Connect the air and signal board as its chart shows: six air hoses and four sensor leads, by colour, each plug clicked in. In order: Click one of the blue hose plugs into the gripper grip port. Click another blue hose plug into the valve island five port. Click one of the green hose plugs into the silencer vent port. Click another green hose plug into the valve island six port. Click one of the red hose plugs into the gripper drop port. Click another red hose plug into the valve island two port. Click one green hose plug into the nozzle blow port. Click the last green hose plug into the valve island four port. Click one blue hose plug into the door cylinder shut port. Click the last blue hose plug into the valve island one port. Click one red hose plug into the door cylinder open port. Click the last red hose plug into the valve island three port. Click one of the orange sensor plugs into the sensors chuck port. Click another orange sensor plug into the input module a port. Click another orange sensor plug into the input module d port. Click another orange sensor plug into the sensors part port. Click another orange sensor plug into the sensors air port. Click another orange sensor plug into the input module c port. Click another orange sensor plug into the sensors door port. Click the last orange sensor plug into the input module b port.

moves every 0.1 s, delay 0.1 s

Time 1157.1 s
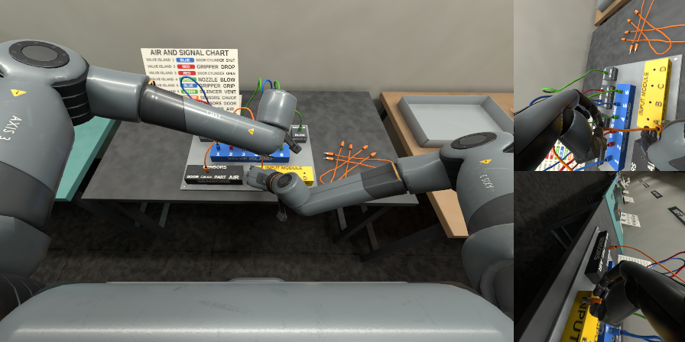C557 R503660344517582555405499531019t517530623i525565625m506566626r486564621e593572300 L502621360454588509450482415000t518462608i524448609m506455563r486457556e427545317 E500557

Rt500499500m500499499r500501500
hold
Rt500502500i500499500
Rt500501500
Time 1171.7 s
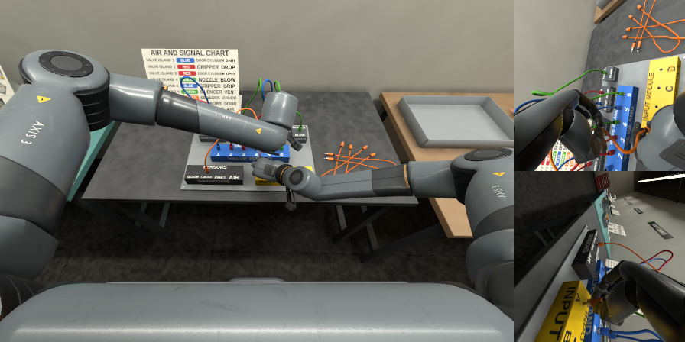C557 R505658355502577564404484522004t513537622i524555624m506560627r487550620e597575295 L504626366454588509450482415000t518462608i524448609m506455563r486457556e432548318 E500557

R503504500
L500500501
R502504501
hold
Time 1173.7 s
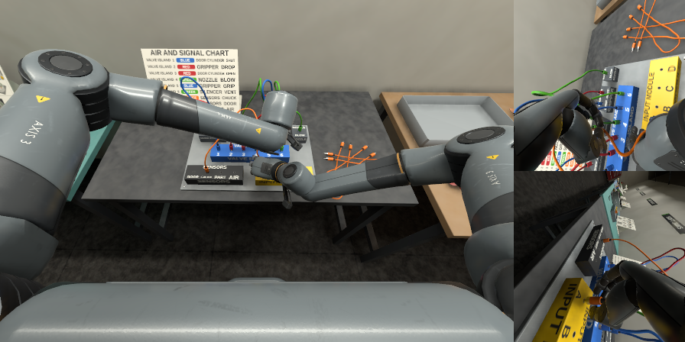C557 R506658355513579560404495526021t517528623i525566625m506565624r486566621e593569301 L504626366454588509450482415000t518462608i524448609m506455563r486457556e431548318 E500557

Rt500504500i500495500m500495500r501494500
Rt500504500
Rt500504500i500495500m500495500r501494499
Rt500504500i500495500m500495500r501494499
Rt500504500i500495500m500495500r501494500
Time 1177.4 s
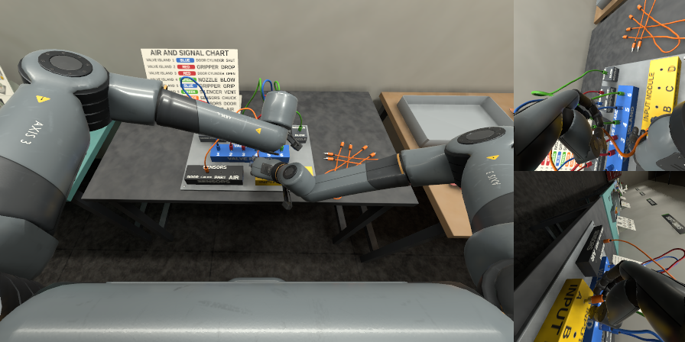C557 R505658354513579560404495526021t517528624i525565625m506566625r486566621e593569301 L504626366454588509450482415000t518462608i524448609m506455563r486457556e431548318 E500557

hold
hold
hold
Rt500503500i500497500m500497500r500498500
Rt500505500i499494500m500495500r500495500
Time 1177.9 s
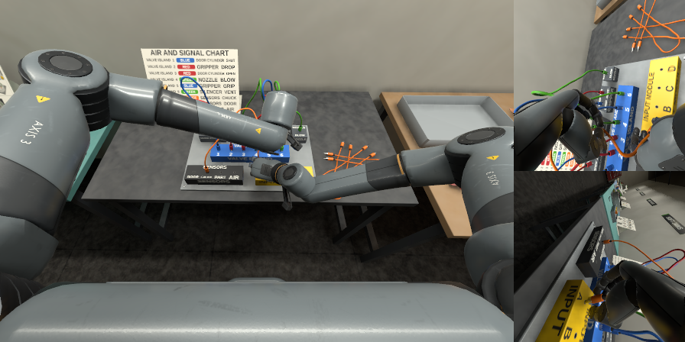C557 R505658353513579560404495526021t517528624i525565625m506566625r486566621e593569301 L504626366454588509450482415000t518462608i524448609m506455563r486457556e431548318 E500557

Rt500505500m500495500
Rt500505500i499494500m500495500r500495500
Rt500505500i500499500m500495500r500495500
Rt500505500m500495500r500495500
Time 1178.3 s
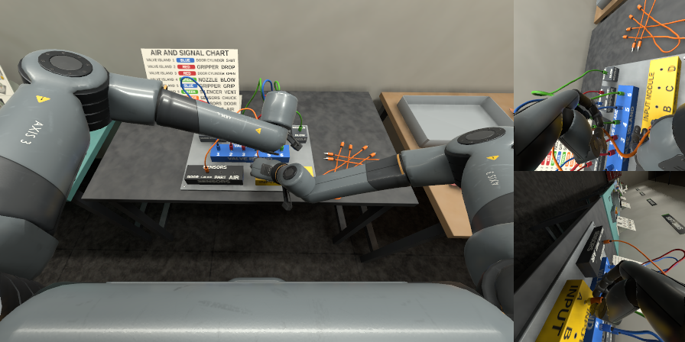C557 R505658353513579560404495526010t517534624i525560625m506560625r486560621e593569301 L504626366454588509450482415000t518462608i524448609m506455563r486457556e431548318 E500557

Rt500501500i500498500m500499500r500495500
Rt501514495i499489497m500496498r500495500
Rt503526488i498481493m500493496
Rt503527488m500492496
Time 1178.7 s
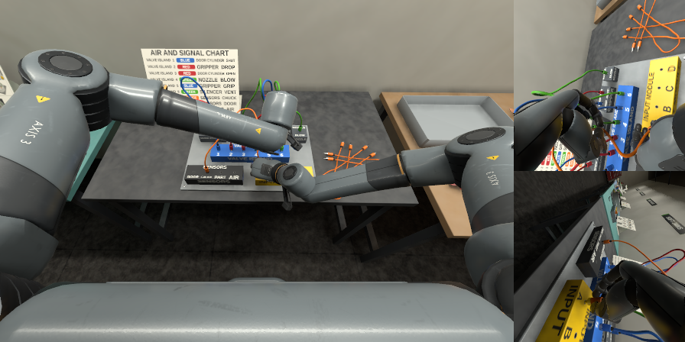C557 R505658353513579560404495526006t517536624i525559625m506558625r487554621e593569301 L504626366454588509450482415000t518462608i524448609m506455563r486457556e431548318 E500557

Ri498482493m500491496r500498500
Rr500498500
Ri498481492m500490495
hold
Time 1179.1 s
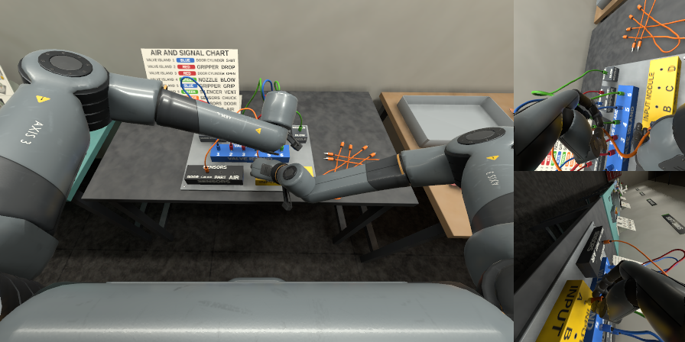C557 R505658353513579560404495526005t516537623i524558625m506559625r487552621e593569301 L504626366454588509450482415000t518462608i524448609m506455563r486457556e431548318 E500557

hold
Rt504527488m500490496
hold
hold
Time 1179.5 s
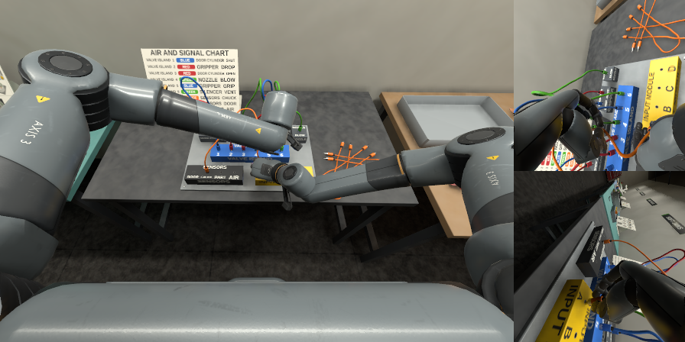C557 R505658354513579560404495527004t516537623i524558625m506559625r487551621e593569301 L504626366454588509450482415000t518462608i524448609m506455563r486457556e431548318 E500557

Rt505529487i498480492
Ri498480491m500489495r500499500
Rt505530486i498479491
Rt505531486m500488495
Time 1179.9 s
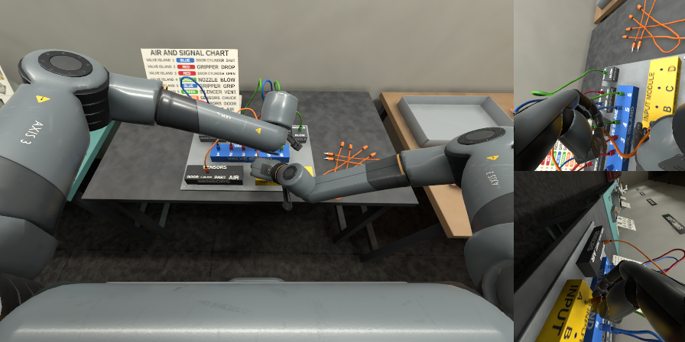C557 R505658354513579560404495526004t515538623i524558625m506559625r487551621e593569301 L504626366454588509450482415000t518462608i524448609m506455563r486457556e431548318 E500557

Rt506531485
Rt501509498i499493497m500492496r499507500
Rt505522491i499491496m500485492
Rr499507500
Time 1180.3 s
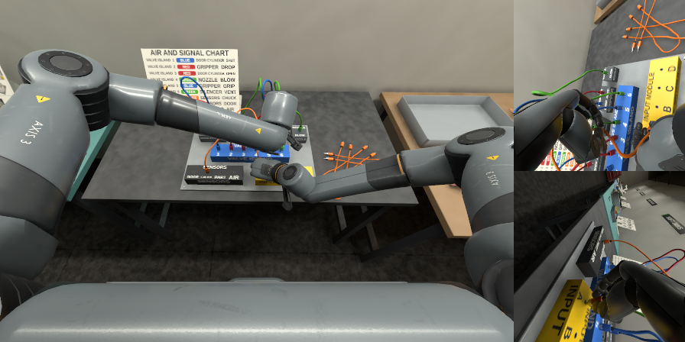C557 R505658353513579560404495526005t514537623i524558625m506559625r487553621e593569301 L504626366454588509450482415000t518462608i524448609m506455563r486457556e431548318 E500557

Rm500487493r499508499
Rm500488494r499508500
Rt504522491r499509500
Rr499511501
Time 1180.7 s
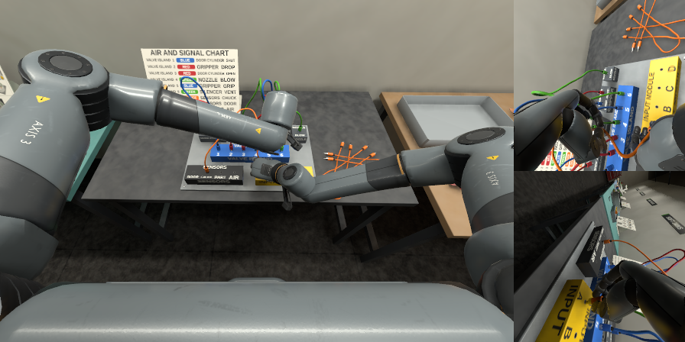C557 R505658353513579560404495526004t516537623i525559625m506558624r486563620e593569301 L504626366454588509450482415000t518462608i524448609m506455563r486457556e431548318 E500557

Rt503522491r499511501
hold
hold
R501501501497497508500
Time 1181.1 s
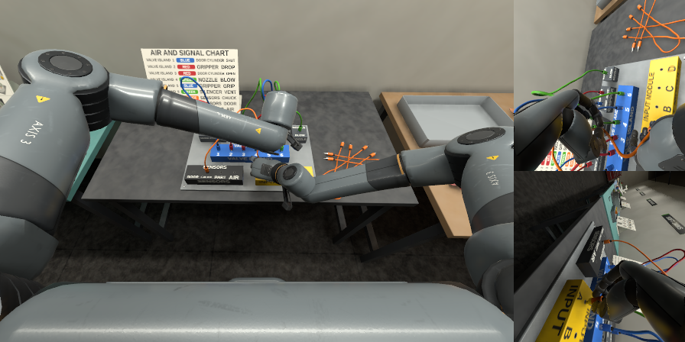C557 R505658353513579560404495526004t516537623i525559625m506558624r485574621e593569301 L504626366454588509450482415000t518462608i524448609m506455563r486457556e431548318 E500557

R502503502495495516500
R507506503494495516500e519530469
R507508503492498507500e506508491
R503508503491499500500
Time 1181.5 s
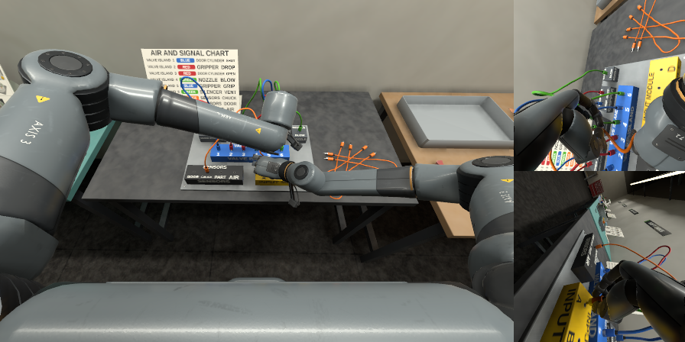C557 R506658355494583556405479522004t515538623i525559625m506558624r485575621e599577293 L504626366454588509450482415000t518462608i524448609m506455563r486457556e431548318 E500557

R500508503494498503500
R503509501499498507500
R507511497504499506500r499506499
R507512496508500503500
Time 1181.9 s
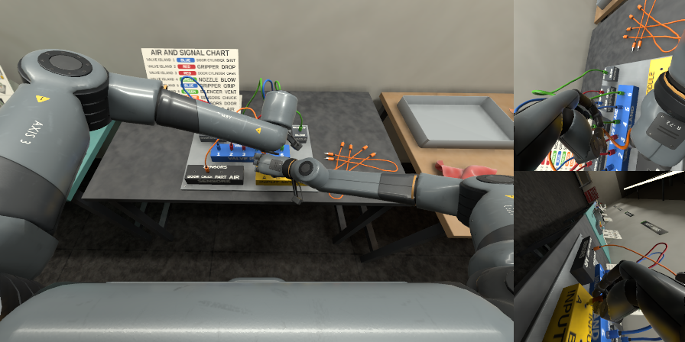C557 R506658355488584553406474520004t514539622i525559625m506559624r485575621e602583287 L504626366454588509450482415000t518462608i524448609m506455563r486457556e432548318 E500557

R501512496508501498500i499491496
R496511499505503492500r500502500
R495509503500503490500
R500509506494503490500t504521491i499492497
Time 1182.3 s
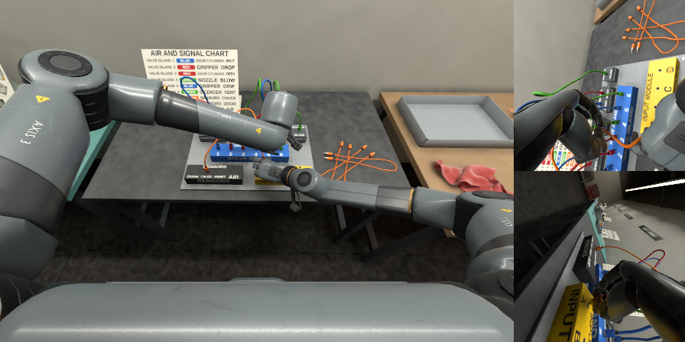C557 R505659354493578562405476519003t514539623i525559624m506558624r484581621e601588283 L504626366454588509450482415000t518462608i524448609m506455563r486457556e431548319 E500557

R502509505490502495500
R504510506489500500500
R505511505491498506500
R506512504496497508500
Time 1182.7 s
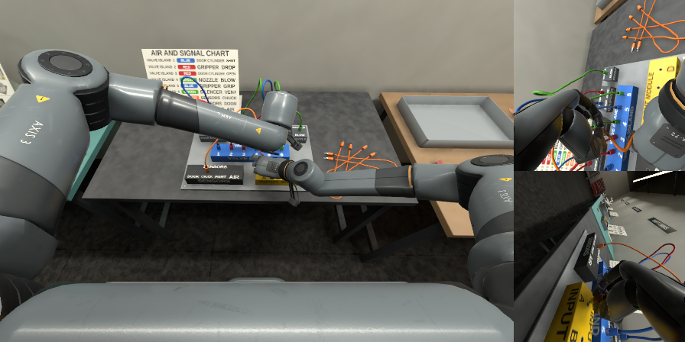C557 R506659355496585553404481522003t514539622i525560624m506558624r484581621e599577294 L504626366454588509450482415000t518462608i524448609m506455563r486457556e432548319 E500557

R507514501501499503500
R504515499504502498500
R501513501503502497500
R500511502
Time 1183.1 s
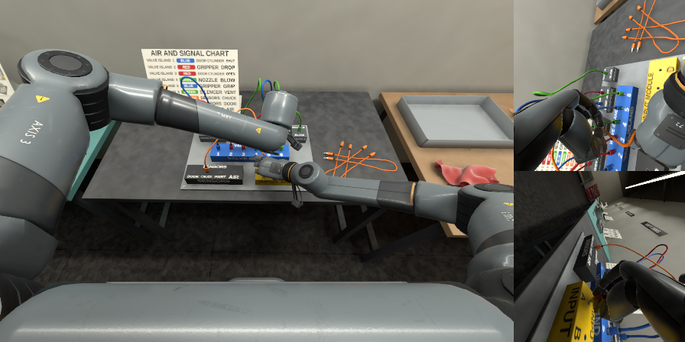C557 R506660355491582556405476521003t515540622i525561625m506558624r484581621e601586285 L504625366454588509450482415000t518462608i524448609m506455563r486457556e431548319 E500557

R500507503499500498500t504520491
R501504504
R500503504i499491497
hold
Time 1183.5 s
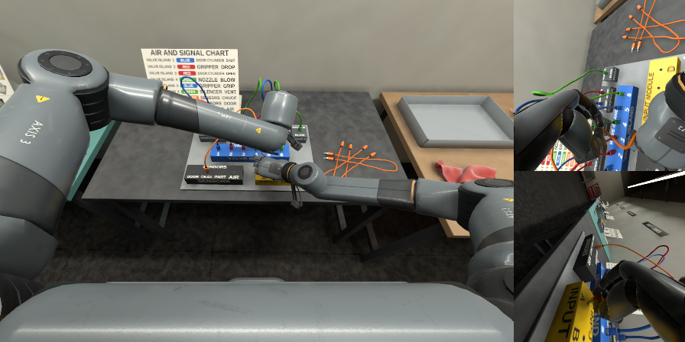C557 R506659354492582556405477521003t515541622i525562625m506558624r484581621e601584286 L504626366454588509450482415000t518462608i524448609m506455563r486457556e431548318 E500557

R501504502
hold
hold
hold
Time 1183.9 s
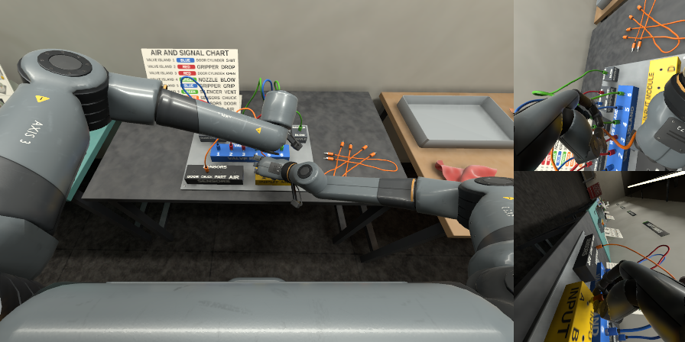C557 R506659354493582556405477521003t515541621i525562625m506558624r484581621e601583287 L504626366454588509450482415000t518462608i524448609m506455563r486457556e431548318 E500557

R501498501 L500495501
R501491501 L500489500
R498487499500501499500 L499487498
R497487495500501497500 L498488495
